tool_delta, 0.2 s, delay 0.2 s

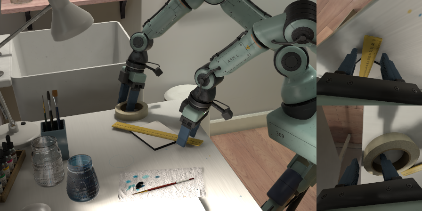R -150 770 1648, -30 94 -17, 51 1 -86, 52. L 46 769 1392, -30 94 17, -49 0 -87, 56. Camera 790, -2 43 90, 100 5 0

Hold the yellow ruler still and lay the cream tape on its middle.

R500500499500500500460 L500499500500500500470
